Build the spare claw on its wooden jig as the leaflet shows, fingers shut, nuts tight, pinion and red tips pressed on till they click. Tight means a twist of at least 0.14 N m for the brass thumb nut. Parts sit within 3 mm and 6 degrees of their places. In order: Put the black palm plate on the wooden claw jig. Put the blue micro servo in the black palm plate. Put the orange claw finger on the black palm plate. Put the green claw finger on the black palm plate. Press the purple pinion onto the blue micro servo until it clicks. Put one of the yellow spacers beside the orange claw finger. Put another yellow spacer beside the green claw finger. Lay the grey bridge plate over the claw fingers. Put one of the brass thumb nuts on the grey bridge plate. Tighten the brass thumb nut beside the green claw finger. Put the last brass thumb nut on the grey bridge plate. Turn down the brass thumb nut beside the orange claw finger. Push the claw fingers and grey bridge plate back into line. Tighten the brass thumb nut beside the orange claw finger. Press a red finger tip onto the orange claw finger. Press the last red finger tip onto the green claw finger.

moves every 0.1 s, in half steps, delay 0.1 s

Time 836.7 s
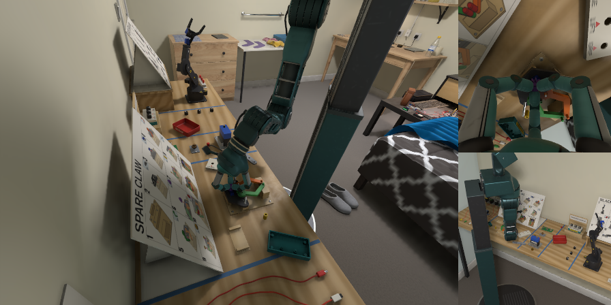C540 R509630359499600499584501554008t500488635i511506634m489506635e553598422

R500500500
hold
hold
Rt500504497i493496496m507496496
Rt500500499i499500500m501500500
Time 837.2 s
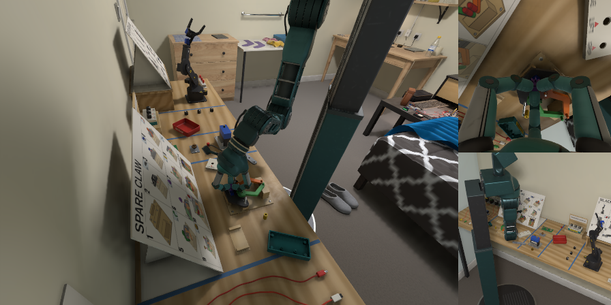C540 R509630359500600500584500554008t500488635i511506635m489506635e553598422

R500500500t500499500i501500500m499500500
Rt500498500i502501500m498501500
Rt500498500
Rt500497500i503501500m497501500
Rt500493500i505503500m495503500
Rt500494501i505503501m495503501
